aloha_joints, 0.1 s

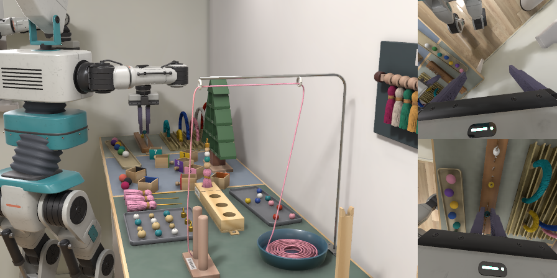R joints 88 34 -91 91 -92 87 22, 496 -158 66, 0 0 -100, 57 -82 0, 17. L joints 127 40 -101 100 -61 98 -121, 420 180 289, 0 0 -100, 0 100 0, 128. Torso joints 333. Base. Camera -1427 -1182 548, 91 34 -23, 35 -94 0
[2.210, 0.698, -1.771, 1.744, -1.057, 1.705, -2.109, 1.00, 1.529, 0.597, -1.595, 1.591, -1.603, 1.525, 0.388, 0.13, 0.333, 0.000, 0.000, 0.000]

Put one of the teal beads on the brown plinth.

[2.210, 0.698, -1.771, 1.744, -1.057, 1.705, -2.109, 1.00, 1.512, 0.595, -1.602, 1.590, -1.618, 1.507, 0.390, 0.09, 0.333, 0.000, 0.000, 0.000]
